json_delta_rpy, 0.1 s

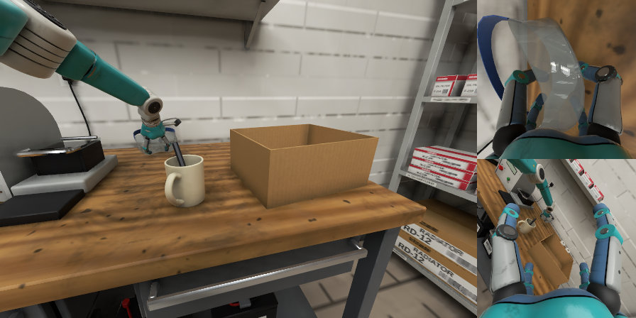R 322 -85 355, 24 97 -7, 97 -24 6, 126, tips 0 -73 123, 72 0 123, 0 72 123, -72 0 123. L 598 700 39, 37 48 -79, 32 -87 -38, 63, tips 0 43 123, 24 0 120, 0 -33 121, -42 0 123. Camera 156 48 226, 81 49 -33, 52 -86 0

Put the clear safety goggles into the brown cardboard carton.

{"left": {"position": {"x": -3.1, "y": -7.7, "z": 12.3}, "rotation": {"roll": 0.1, "pitch": 1.0, "yaw": -1.2}, "grip": 0.38, "thumb": {"thumb_x": 0.0, "thumb_y": 1.2, "thumb_z": 0.8}, "index": {"index_x": -0.2, "index_y": 1.0, "index_z": 0.1}, "middle": {"middle_x": -1.0, "middle_y": -0.2, "middle_z": 0.4}, "ring": {"ring_x": -0.8, "ring_y": 1.0, "ring_z": 0.4}}}
